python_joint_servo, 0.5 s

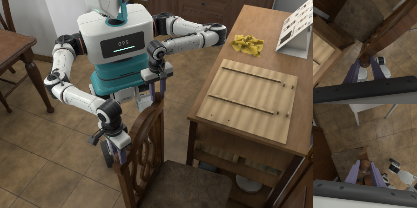R joints 97 17 -82 48 -92 102 101, 610 -178 983, 0 0 -100, -94 -35 0, 35. L joints 102 28 -84 111 105 -97 -91, 372 73 983, -1 0 -100, 8 -100 0, 36. Torso joints 313. Base. Camera 1206 -239 1880, -64 24 -73, 37 93 -3
right.servo_j([1.697, 0.296, -1.427, 0.839, -1.605, 1.786, 1.764])
right.gripper.move(0.035)
left.servo_j([1.787, 0.486, -1.465, 1.933, 1.834, -1.690, -1.585])
left.gripper.move(0.036)
torso.move(0.313)
base.move(0.000, 0.000, 0.000)

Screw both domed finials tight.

right.servo_j([1.695, 0.299, -1.419, 0.839, -1.609, 1.793, 2.753])
right.gripper.move(0.025)
left.servo_j([1.723, 0.481, -1.391, 1.935, 1.788, -1.752, -2.554])
left.gripper.move(0.024)
